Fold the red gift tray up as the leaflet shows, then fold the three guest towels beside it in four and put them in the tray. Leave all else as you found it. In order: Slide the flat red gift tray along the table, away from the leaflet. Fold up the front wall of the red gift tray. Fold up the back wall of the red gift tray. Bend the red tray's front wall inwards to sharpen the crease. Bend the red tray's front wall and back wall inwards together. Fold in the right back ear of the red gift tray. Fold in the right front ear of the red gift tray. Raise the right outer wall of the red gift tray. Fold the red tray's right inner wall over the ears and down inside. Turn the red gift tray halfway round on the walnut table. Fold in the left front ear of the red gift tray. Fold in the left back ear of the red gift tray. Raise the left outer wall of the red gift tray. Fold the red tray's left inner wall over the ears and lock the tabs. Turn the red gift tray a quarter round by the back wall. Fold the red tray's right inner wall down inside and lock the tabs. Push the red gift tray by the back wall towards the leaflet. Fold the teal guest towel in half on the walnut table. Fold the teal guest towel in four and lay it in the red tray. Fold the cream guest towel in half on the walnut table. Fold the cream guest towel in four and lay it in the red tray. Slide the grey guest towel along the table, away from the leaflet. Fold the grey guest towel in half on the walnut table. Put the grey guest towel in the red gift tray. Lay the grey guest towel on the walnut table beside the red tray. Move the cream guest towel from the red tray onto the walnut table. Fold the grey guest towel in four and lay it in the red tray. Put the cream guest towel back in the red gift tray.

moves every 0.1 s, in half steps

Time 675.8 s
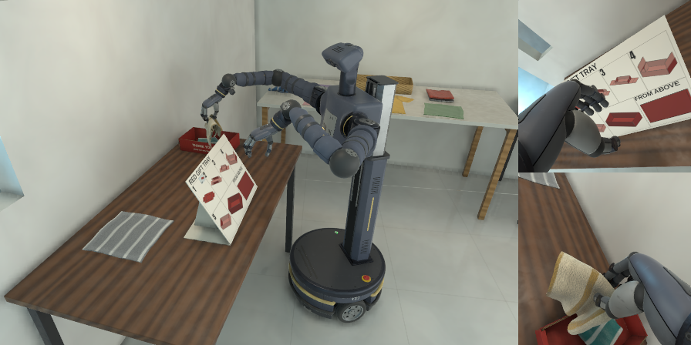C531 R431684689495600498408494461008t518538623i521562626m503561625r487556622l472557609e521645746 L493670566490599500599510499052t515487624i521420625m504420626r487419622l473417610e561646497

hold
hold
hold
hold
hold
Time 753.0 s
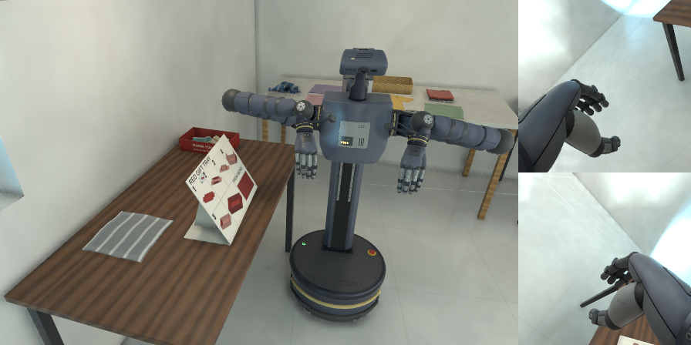C531 R538667521500599486502486401052t515513624i521580626m504580625r488581622l472583609e469627596 L613670501496599490543511590052t515487624i521420625m504420626r487419622l473417610e704647534

B526500500
B530500500
B535500500
B540500501
B544500501
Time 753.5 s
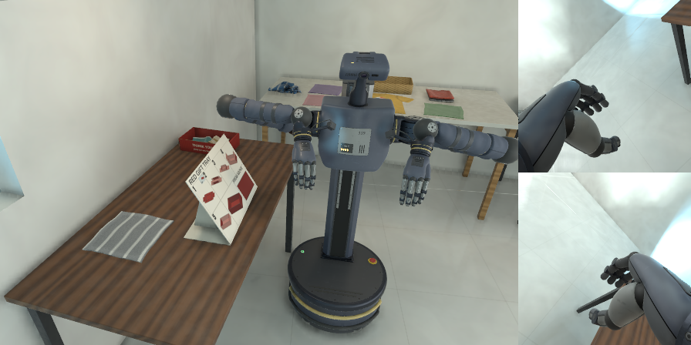C531 R534667503500599486502486401052t515513624i521580626m504580625r488581622l472583609e465627579 L609670483496599490543511590052t515487624i521420625m504420626r487419622l473417610e701647518

B548500500
B552500500
B556500500
B559500500
B562500500
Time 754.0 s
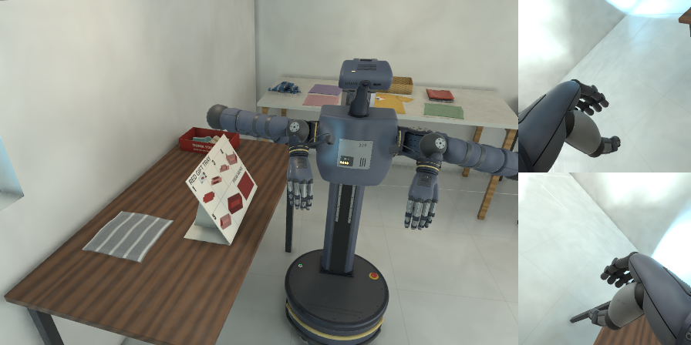C531 R528668474500599486502486401052t515513624i521580626m504580625r488581622l472583609e459627551 L603670454496599490543510590052t515487624i521420625m504420626r487419622l473417610e695647490

B565500500
B568500500
B570500500
B572500500
B574500500
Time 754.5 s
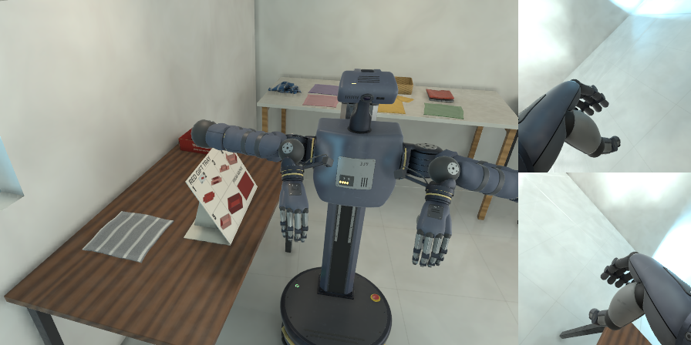C531 R520668438500599486502486401052t515513624i521580626m504580625r488581622l472583609e451627515 L595670417496599490543510590052t515487624i521420625m504420626r487419622l473417610e687647454

B575500500
B575500501
B575500501
B576500500
B576500500
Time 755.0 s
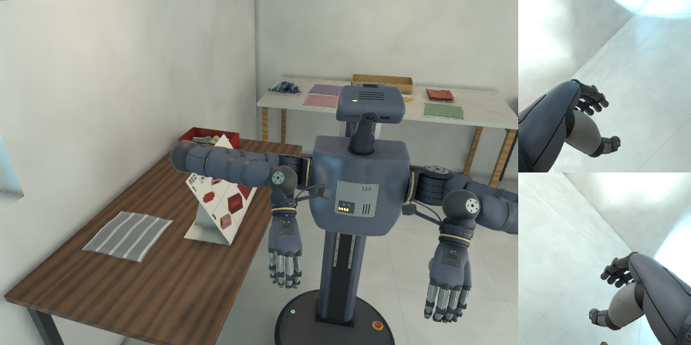C531 R512668398500599486502486401052t515513624i521580626m504580625r488581622l472583609e443627475 L587670377496599490542510590052t515487624i521420625m504420626r487419622l473417610e678647414

B575500500
B574500500
B572500500
B570500500
B568500500
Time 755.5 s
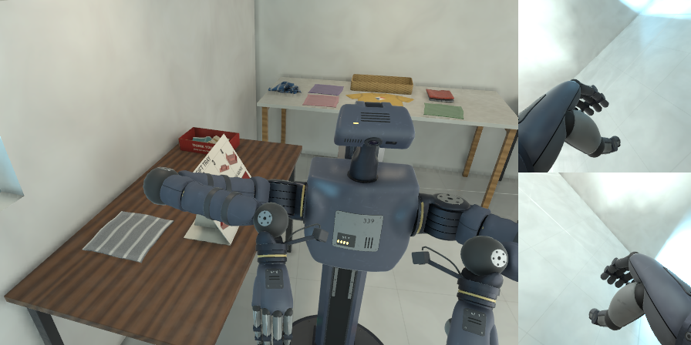C531 R504668360500599487502487401052t515513624i521580626m504580625r488581622l472583609e435627437 L579670339496599491542510590052t515487624i521420625m504420626r487419622l473417610e670647376

B566500500
B564500500
B561500500
B557500500
B553500500
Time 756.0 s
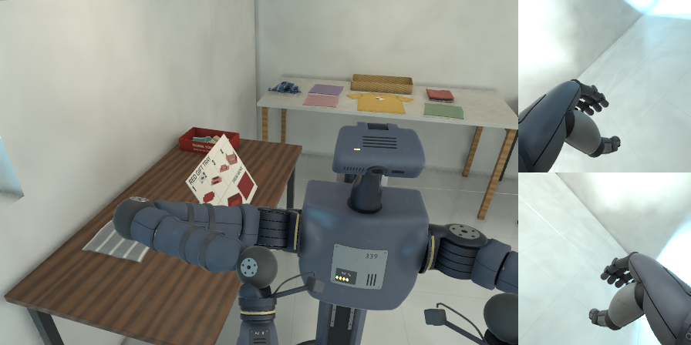C531 R497668327500599487502487401052t515513624i521580626m504580625r488581622l472583609e428627404 L572671307496599491542510590052t515487624i521420625m504420626r487419622l473417610e663647343

B549500500
B545500500
B541500500
B537500500
B532500500
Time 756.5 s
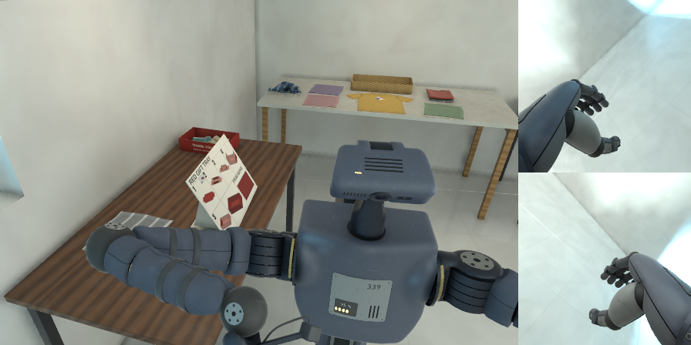C531 R492668305500599487502487401052t515513624i521580626m504580625r488581622l472583609e423627381 L567671285496599491542510590052t515487624i521420625m504420626r487419622l473417610e658647320

B527500501
B522500501
B517500500
B511500500
B506500500
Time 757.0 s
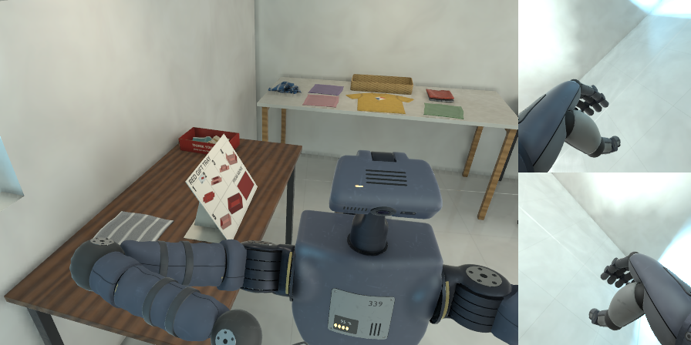C531 R490668296500599487502487401052t515513624i521580626m504580625r488581622l472583609e420627370 L565671275496599491542510590052t515487624i521420625m504420626r487419622l473417610e656647309

B502500499
B500500494
B500500488
B500500482
B500500476
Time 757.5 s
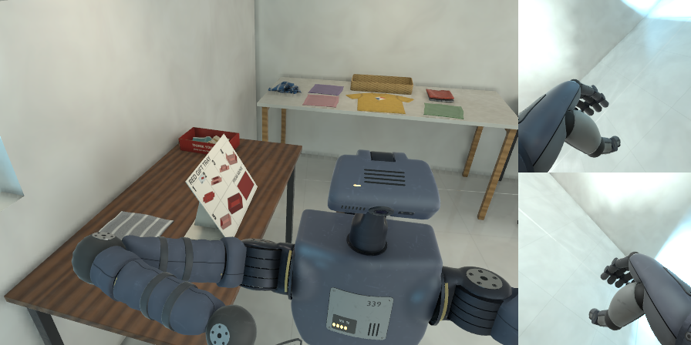C531 R486668298499599487498487401052t515513624i521580626m504580625r488581622l472583609e419627373 L561670275495599491546510588052t515487624i521420625m504420626r487419622l473417610e653647306

R499500501 L497500500 B500500469
B500500463
R499500501 B500500458
R497500500500502500500 B500500453
B500500448
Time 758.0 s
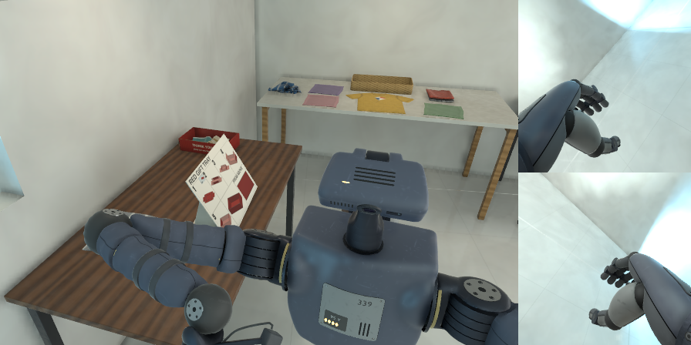C531 R471668309497599487482487402052t515513624i521580626m504580625r488581622l472583609e417627392 L541670275494599492559510580052t515487624i521420625m504420626r487419622l473417610e639647292

B500500443
R500500503 B500500439
L499498501 B500500434
B500500430
L499500501 B500500426
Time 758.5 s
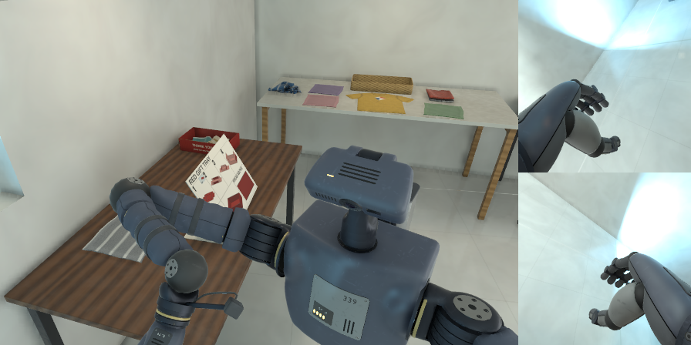C531 R452668332494599488459487410052t515513624i521580626m504580625r488581622l472583609e418627424 L511670282492599493576510564052t515487624i521420625m504420626r487419622l473417610e611647275

B500500424
B500500421
B500500418
B500500416
B500500415
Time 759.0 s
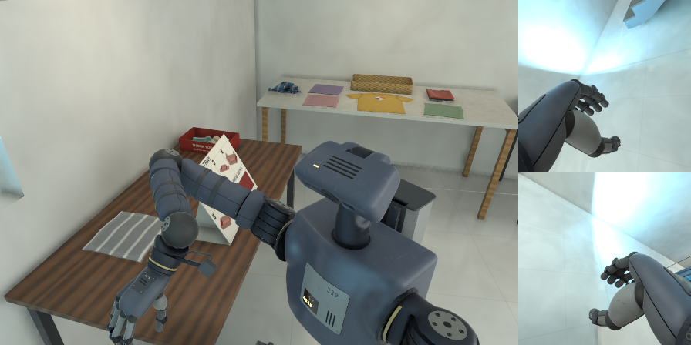C531 R436668365491599490434487426052t515513624i521580626m504580625r488581622l472583609e431627462 L477670299491599496592510538052t515487624i521420625m504420626r487419622l473417610e571647263

B500500414
B500500413
B500500413
B500500413
B500500414
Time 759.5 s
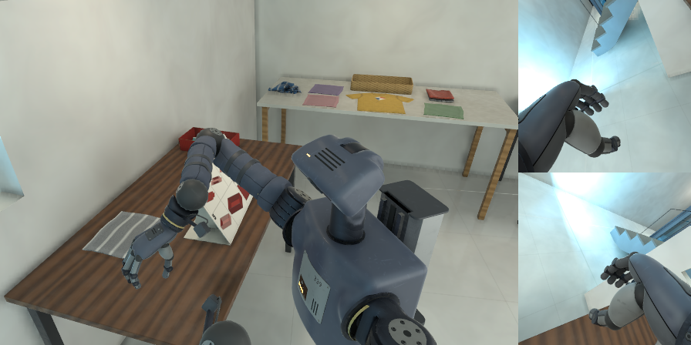C531 R430668404488599494414487451052t515513624i521580626m504580625r488581622l472583609e457627498 L449670329490599499599510507052t515487624i521420625m504420626r487419622l473417610e526647265

B500500416
B500500418
B500500420
B500500422
B500500425
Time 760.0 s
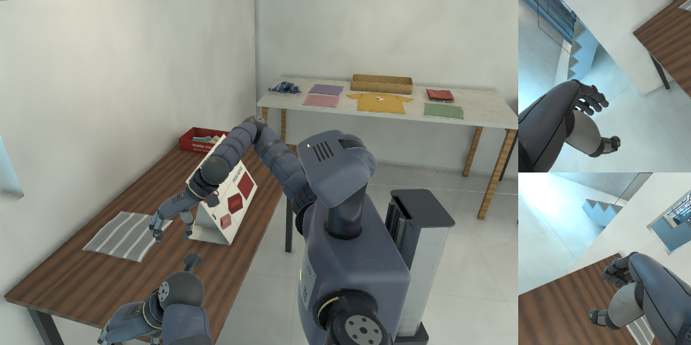C531 R437668440487599497403487478052t515513624i521580626m504580625r488581622l472583609e491627522 L432670363490599502597510477052t515487624i521420625m504420626r487419622l473417610e486647279

B500500429
B500500433
B500500437
B500500442
B500500447
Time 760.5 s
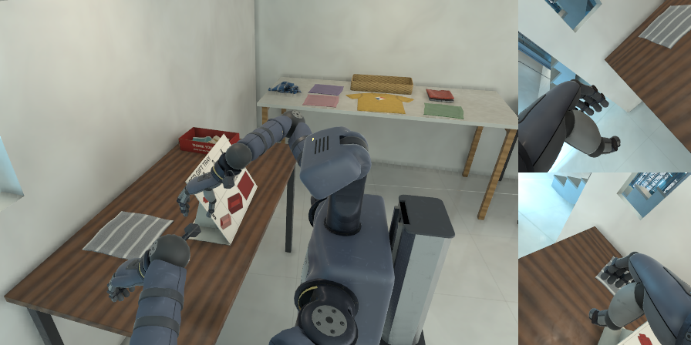C531 R449668466487599501401487502052t515513624i521580626m504580625r488581622l472583609e522627533 L426670392491599504589510455052t515487624i521420625m504420626r487419622l473417610e458647298

B500500452
B500500457
L500500497 B500500463
R499500499 B500500469
B500500475
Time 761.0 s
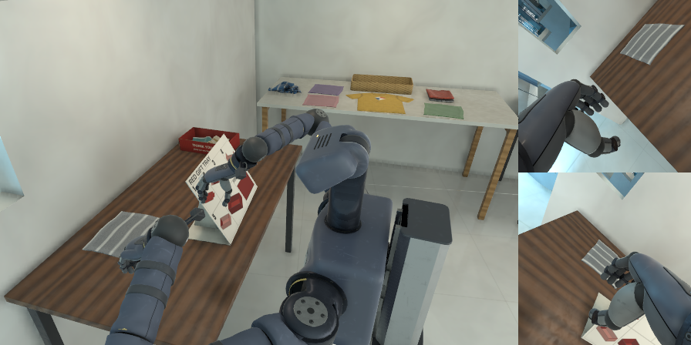C531 R459668480487599502402486516052t515513624i521580626m504580625r488581622l472583609e542627536 L426670410491599506581510443052t515487624i521420625m504420626r487419622l473417610e444647314

B500500481
B500500488
R500500497 L500500497 B500500494
hold
R499498499
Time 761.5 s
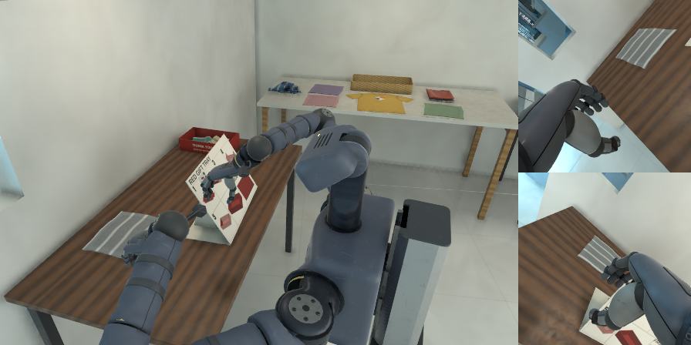C531 R462668483487599503403486519052t515513624i521580626m504580625r488581622l472583609e548627536 L427670414492599506579510440052t515487624i521420625m504420626r487419622l473417610e441647318

hold
hold
L498502507t500499500m500501500r500501500l500499500
L487518536503502503500l500501500
L475536570505506506500l500502500
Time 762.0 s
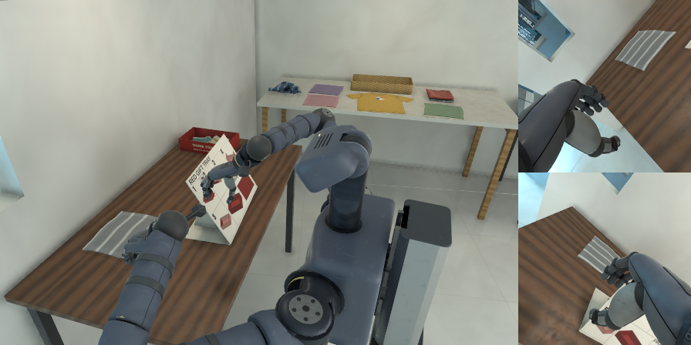C531 R462667483487599503403486519052t515513624i521580626m504580625r488581622l472583609e548627536 L425673418490599507579512439051t515486624i521420625m504421626r487420622l473417610e439648320

L469546587507506507500t500494500i500503500m500502500
L467548588508506509500t500498500i500502500r500501500
L470544585508506509500t500494499i500503499m500503499l500501500
L470542580508506509500t500499500i500501500m500501500r500502500l500502500
L469542578508506509500t500501500e487524553
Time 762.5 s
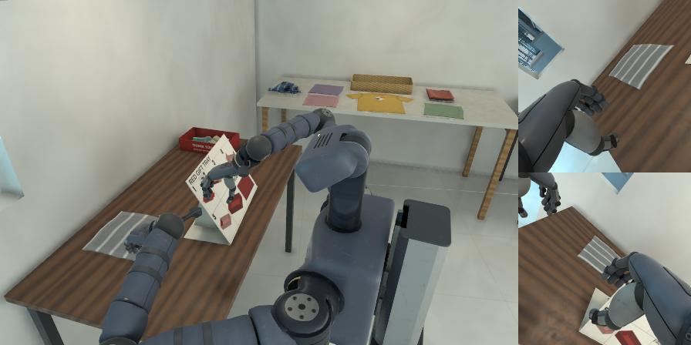C531 R462668483487599503403486519052t515513624i521580626m504580625r488581622l472583609e548627536 L416685441484598514574521436044t515481624i521423625m504423625r487422622l473420610e433655337

L470542577508506509500t500501500r500502500l500502500
L470542574508506509500i500501500m500501500
L470540571508508509500i500501500r500502500
L472538567508508509500t500495500i500503500m500502500l500501500
L472538564508506509500t500499500m500502500r500502500l500502500
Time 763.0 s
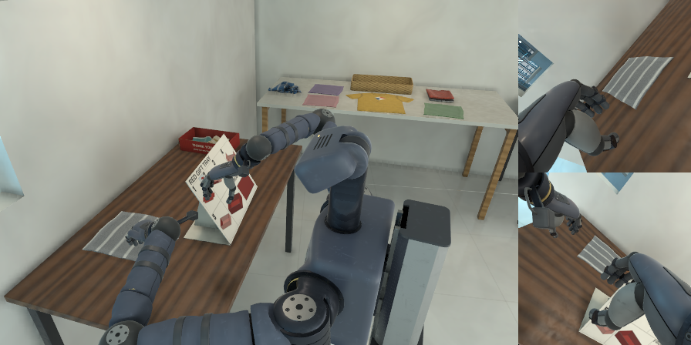C531 R462668483487599503403486519052t515513624i521580626m504580625r488581622l472583609e548627536 L408696461478595522567531433041t515480624i521425625m504424626r487424622l472422610e431663351

L472538561508506509500t500494499i500503499m500503499
L472538558508506509500t500501500i500501500m500501500r500502500e504524543
L472536556507504507500t500501500m500501500
L473534553507504504500i500499500l500501500
L473536553507504504500t500496500i500502500m500501500
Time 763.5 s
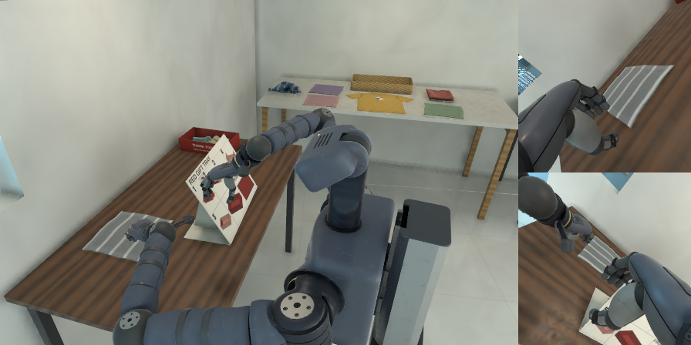C531 R462668483487599503403487519052t515513624i521580626m504580625r488581622l472583609e548627536 L400706476475592528562538432039t515480624i521426625m504426625r487426622l472424610e432669364

L471534551t500499500m500501500r500501500l500502500
L473534550504502504500t500495500i500503500m500502500
L473534550504502504500t500501500i500499500m500501500r500501500
L473534547504502504500t500497500i500501500m500501500
L473532544504502504500t500501500i500499500r500501500l500501500
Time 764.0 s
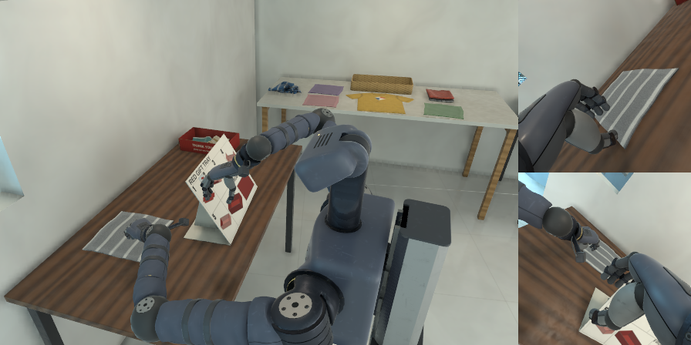C531 R462668483487599503403487519052t515513624i521580626m504580625r488581622l472583609e548627536 L393715490472591532559542432033t515476624i521428625m504428625r487427622l472425610e436675377

L476530542504502504500i500501500m500501500
L477528540506502503500i500499500r500502500l500501500
L479528536506502503500t500496500i500502500m500501500r500501500
L482526530504502504500t500499500m500501500r500501500l500501500
L485522525504504504500t500495499i500503499m500502499
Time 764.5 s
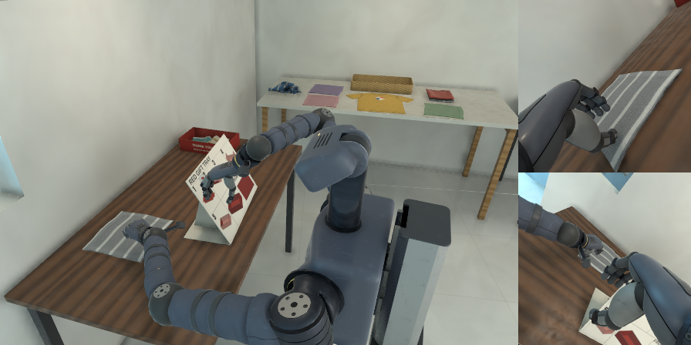C531 R462668483487599503403487519052t515513624i521580626m504580625r488581622l472583609e548627536 L387722500470588536556547432031t515475624i521430625m504429625r487429622l472427610e442679390

L487522521t500502500i500501500m500501500
L488520517
L490518515501500501500
L491516514
L494516511
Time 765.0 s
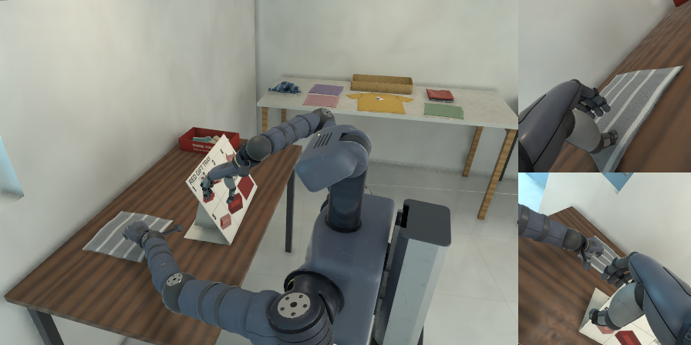C531 R462668483487599503403487519052t515513624i521580626m504580625r488581622l472583609e548627536 L384728504470588537555548432031t515476624i521430625m504430625r487429622l472427610e447680399

L495514510
L494512508
L496510507
L497510503
L499510501
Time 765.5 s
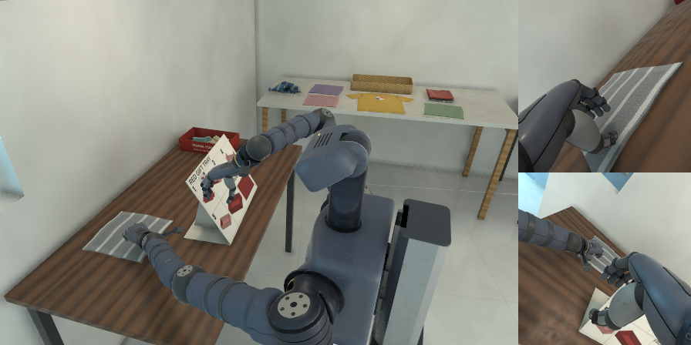C531 R462668483487599503403487519052t515513624i521580626m504580625r488581622l472583609e548627536 L383731506470588537555548432032t515476624i521430625m504430625r487429622l472427610e451680405

L499510499
L500508500
L500508500
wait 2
Lt500501501
hold
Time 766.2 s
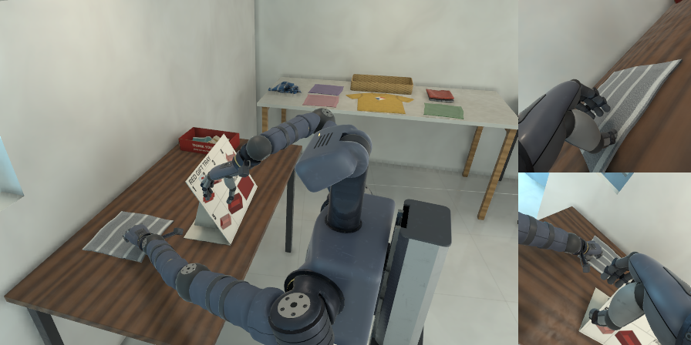C531 R462668483487599503403486519052t515513624i521580626m504580625r488581622l472583609e548627536 L383732506470588537555548432030t515475624i521430625m504430625r487429622l472427610e453680407

L499504499t499502501
L497504491t499503501
L495504483
L491504476499498499500t499505501
L492504474e474498467
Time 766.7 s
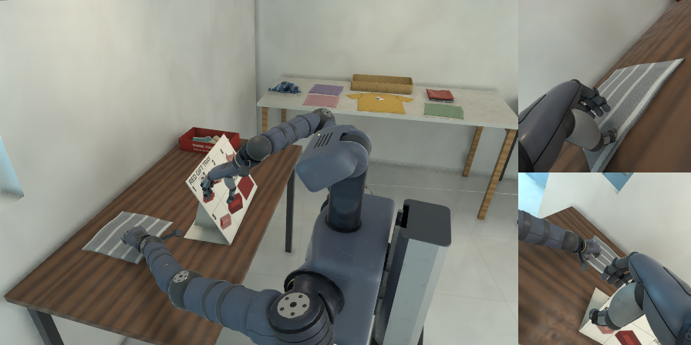C531 R462668483487599503403487519052t515513624i521580626m504580625r488581622l472583609e548627536 L382732503470588537556548432029t516474624i521430625m504430625r487429622l472427610e450681402

L494504473497498497500t499506501e476498468
L494504473e479502465
L495504472t498507501
L494504470497498500500
L494504467t498507500
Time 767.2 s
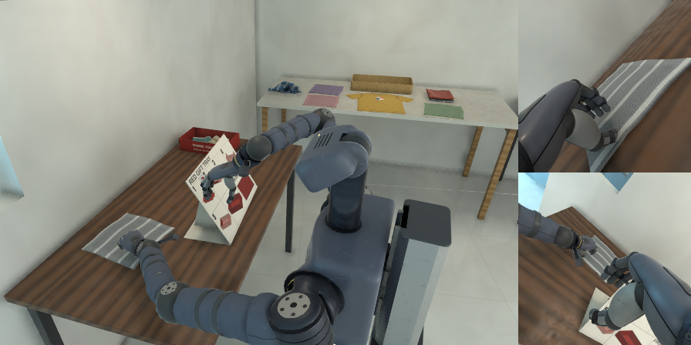C531 R462668483487599503403486519052t515513624i521580626m504580625r488581622l472583609e548627536 L381732496470589535557546432030t515475625i521430625m504430625r487429622l472427610e444681393

L496506466497498497500t498508500
L499506463497498497500
L500504462497498497500
L502506458497498497500
L504506458497498497500
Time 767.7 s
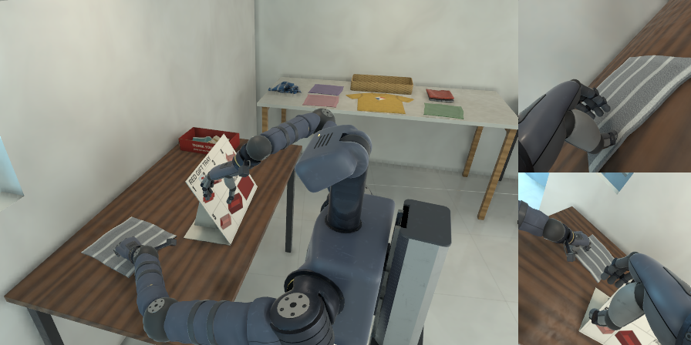C531 R462668483487599503403486519052t515513624i521580626m504580625r488581622l472583609e548627536 L381732486472590533559543432032t515477624i521430625m504430625r487429622l472427610e440682382

L507506461497498497500
L508506462496498498500
L511506462496498498500
L515506464497498497500t499506501e490498460
L517506465497498497500
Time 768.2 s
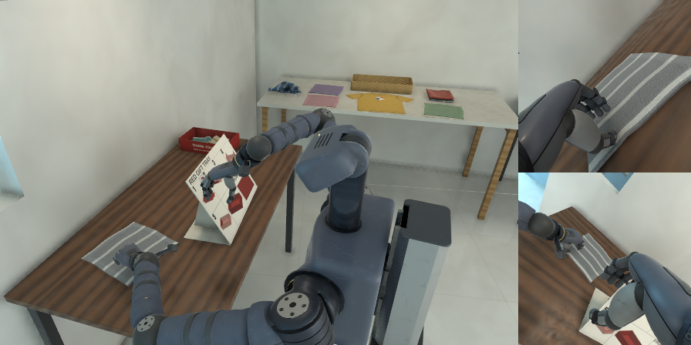C531 R462668483487599503403486519052t515513624i521580626m504580625r488581622l472583609e548627536 L385732477473591530561541432031t515476624i521430625m504430625r487429622l472427610e437683371

L520506465497498497500
L521506467497498497500
L522506468497498497500
L524506470497498497500
L524506473497498497500
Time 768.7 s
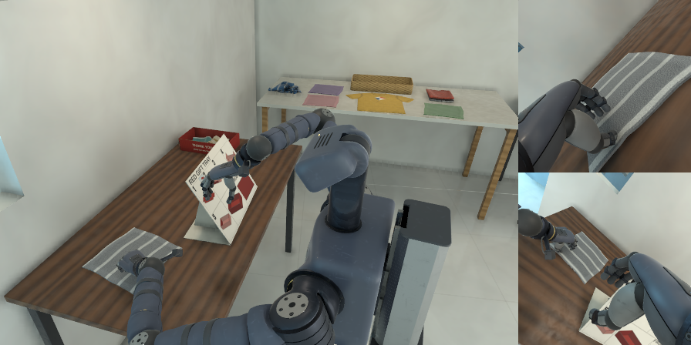C531 R462668483487599503403487519052t515513624i521580626m504580625r488581622l472583609e548627536 L391733469474593528563538432031t514476624i521430625m504430625r487429622l472427610e436684362

L516506482t500506501
hold
hold
hold
L510506488497498500500
L522506477496498498500t501506501
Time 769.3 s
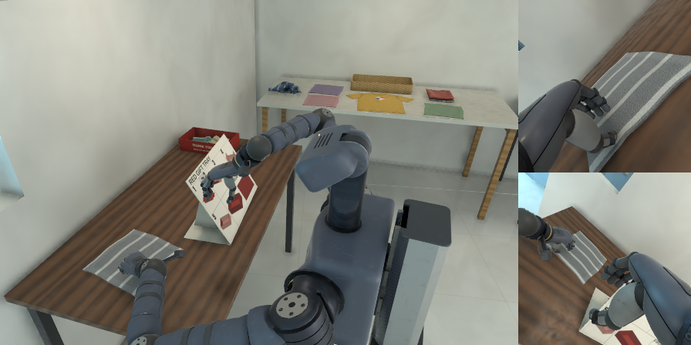C531 R462668483487599503403486519052t515513624i521580626m504580625r488581622l472583609e548627536 L393733467475593527564537432031t514476624i521430625m504430625r487429622l472427610e436684359

L528506474497498497500
L528506474497498497500
L529506476497498497500e501502475
L532506476497496497500e501500477
L532506476
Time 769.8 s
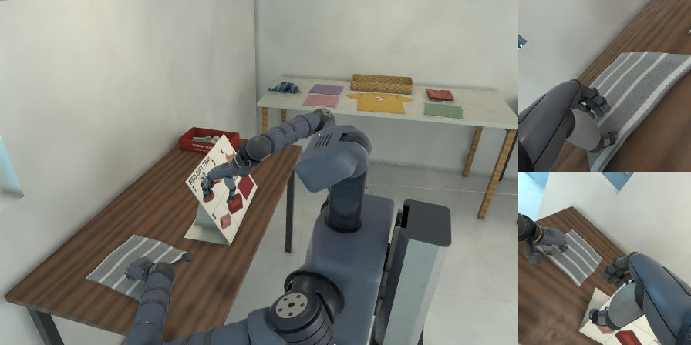C531 R462668483487599503403487519052t515513624i521580626m504580625r488581622l472583609e548627536 L400733461476594524566534433031t515476624i521430625m504430625r487429622l472427610e436685353

L531506477497498497500
L531506477497498497500
L531506477497498497500
L531506477497498497500
L532506479497498497500
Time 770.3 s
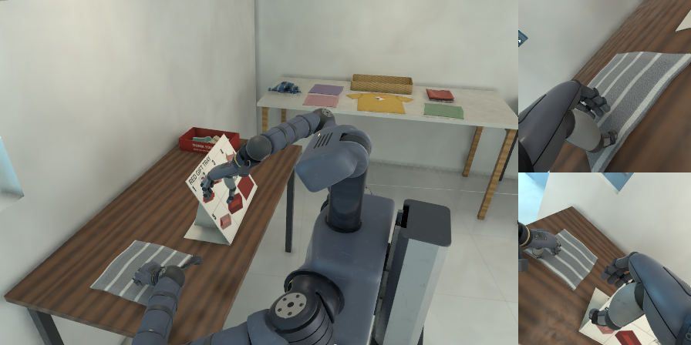C531 R462668483487599503403487519052t515513624i521580626m504580625r488581622l472583609e548627536 L408733455478595522568531433031t515476624i521430625m504430625r487429622l472427610e437686347

L532506476497498497500
L532506476497498497500
L529506476497498497500e502498485
L529506476497498497500
L529506473497496497500
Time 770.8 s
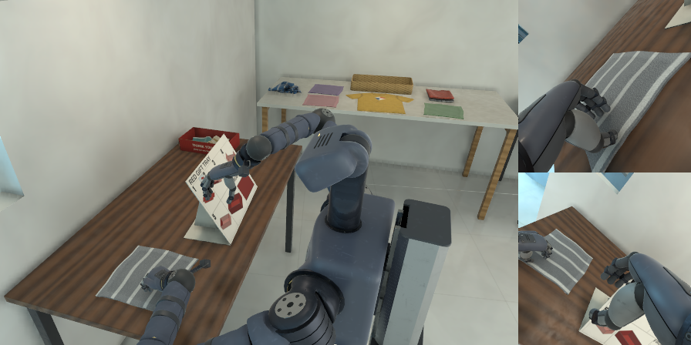C531 R462668483487599503403487519052t515513624i521580626m504580625r488581622l472583609e548627536 L416733449480596519569528434031t515476624i521430625m504430625r487429622l472427610e438686343

L531506471497498497500
L528506471497498497500t500507501
L528506471497498497500
L526506473497498497500
L524506475497498497500
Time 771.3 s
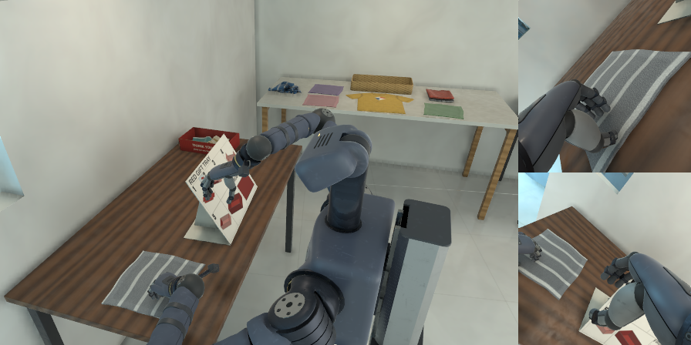C531 R462668483487599503403487519052t515513624i521580626m504580625r488581622l472583609e548627536 L424733442481597517571525435031t515476625i521430625m504430625r487429622l472427610e439687337

L522506477497498497500
L521506475e502494485
L519506477499498499500e502496485
L519506477497498497500
L518506478497498497500
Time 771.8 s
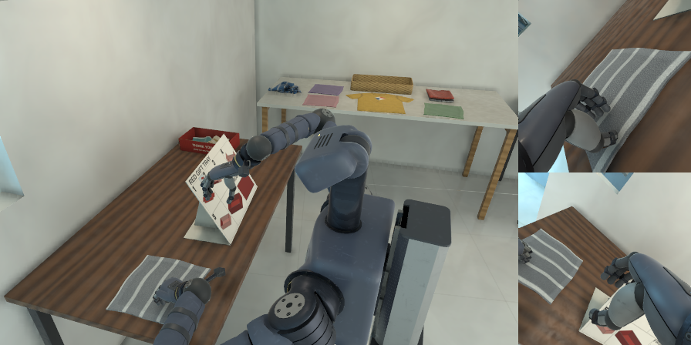C531 R462668483487599503403487519052t515513624i521580626m504580625r488581622l472583609e548627536 L429733437483597515573523435032t515477625i521430625m504430625r487429622l472427610e440686333

L516506479
L516506479499498499500
L513506482
L509506489499498499500
Lt499506500
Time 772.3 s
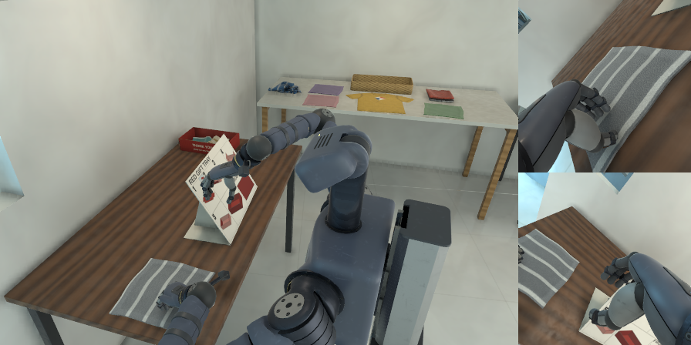C531 R462668483487599503403486519052t515513624i521580626m504580625r488581622l472583609e548627536 L432733433484598514574521436032t515477625i521430625m504430625r487429622l472427610e441686331

hold
hold
R466520499500494497500 L500500497
R432540500500490497500 L500494497t499507501i500499500m500499500r500499500l500499500
R418552500499488496500 L496486498499500499500
